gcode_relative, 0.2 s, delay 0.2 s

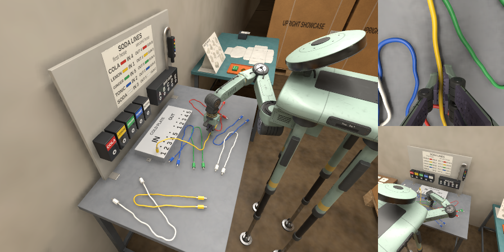R 544 29 25, 0 -4 -100, 100 -2 0, 5. Base. Camera 142 889 915, 41 -62 -66, -84 -54 -1

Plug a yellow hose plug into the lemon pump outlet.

G91 G1 X-3.0 Y13.7 Z0.1 A0.0 B0.0 C0.0 S0.0
